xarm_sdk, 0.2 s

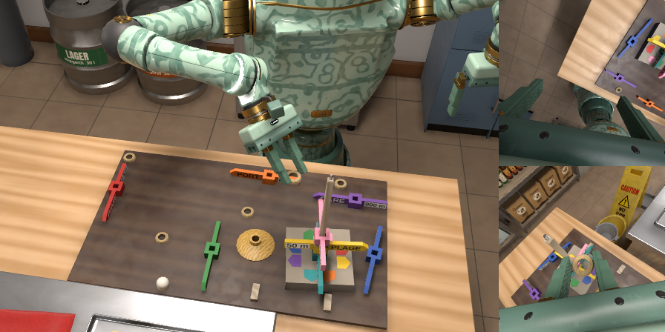R 571 -152 1097, 58 40 -71, 57 -82 0, 32. L 481 240 1153, 0 0 -100, 0 -100 0, 110. Base. Camera 1270 -294 1890, -67 6 -74, 9 100 -1
right.set_servo_cartesian([571.4, -151.7, 1097.3, 179.9, -44.7, 35.1])
right.set_gripper_position(245)
left.set_servo_cartesian([481.1, 240.1, 1153.1, -180.0, 0.2, 0.0])
left.set_gripper_position(850)
base.move(0.0, 0.0, 0.0)

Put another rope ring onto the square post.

right.set_servo_cartesian([581.2, -106.4, 1127.7, 179.5, -45.1, 36.4])
right.set_gripper_position(176)
left.set_servo_cartesian([480.9, 240.4, 1153.0, -180.0, 0.2, 0.0])
base.move(-0.1, 0.0, 0.0)
